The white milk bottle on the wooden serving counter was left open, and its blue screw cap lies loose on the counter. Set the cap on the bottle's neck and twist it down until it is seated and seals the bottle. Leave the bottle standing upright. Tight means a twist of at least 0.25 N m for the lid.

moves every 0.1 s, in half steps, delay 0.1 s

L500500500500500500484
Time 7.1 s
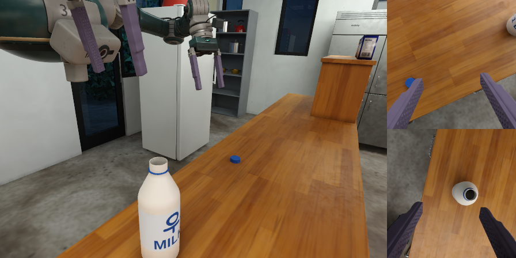C521 R470512346513597522591498459080e416476311 L513531421521593471421498439080e478489487

R508506499501504496500 L503508501500498500500
R520516498503510491500 L510522505500494500500
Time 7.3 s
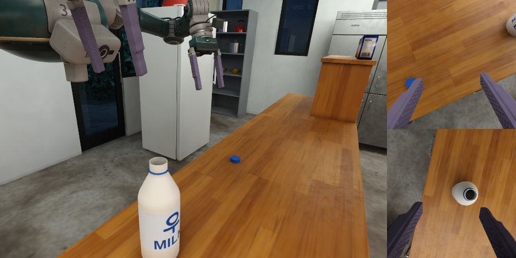C521 R470512346513597522591498459080e416476311 L513531421521593471421498439080e478489487

R540536493507518481500 L518544511501486502500
R563556486512530471500 L527568519501478502500
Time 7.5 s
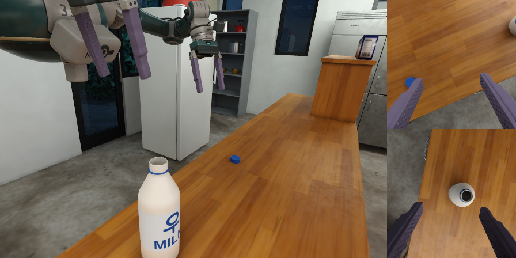C521 R472513346516596522590495456080e416477310 L514533421521593471422498437080e478490487

R574574481517540461500 L536584526500466500500
R575584478523546455500 L541590535500456500500
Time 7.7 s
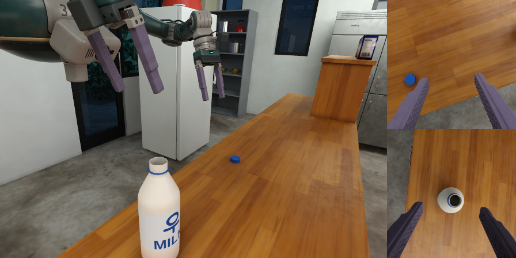C521 R478519345527593524584489447080e413481309 L517539423522594473427498432065e477491487

R558588477528546449500 L550576545499446498500
R536590476533548445500 L560552556497434497500
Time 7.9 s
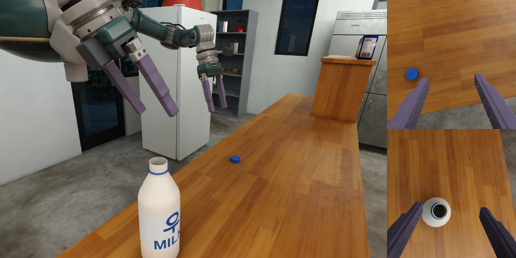C521 R487530342550583525568480430080e408490308 L522551427526594478442497418064e476494487

R508574485533540452500 L558524555496436495500
R486550494529528461500e405580524 L546500546496446495500
